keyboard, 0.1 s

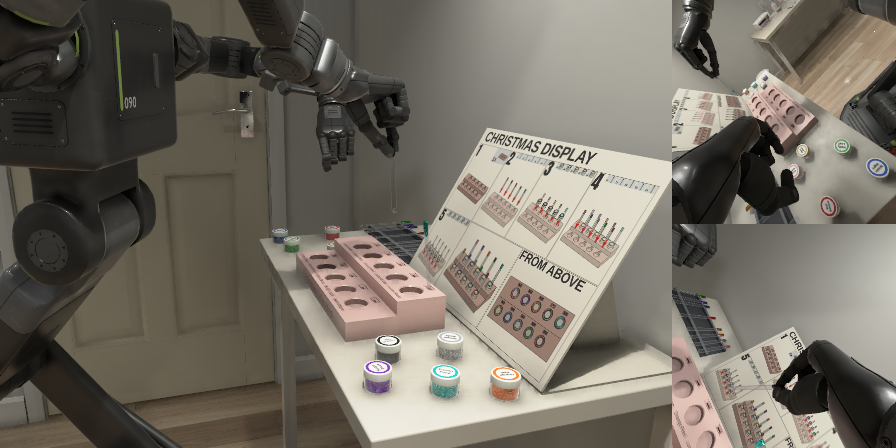R 83 113 866, 43 90 5, 63 -34 70, 0, tips 17 41 124, 17 55 125, 6 45 63, -10 44 55, -22 42 51. L -18 205 1166, 1 100 0, -6 0 100, 12, tips 17 -28 106, 17 -66 108, 6 -43 74, -10 -40 66, -22 -39 60. Base. Camera 367, 0 26 96, 100 0 0

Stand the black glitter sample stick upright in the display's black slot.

R> d6 f6 s3 k2 e4 j1
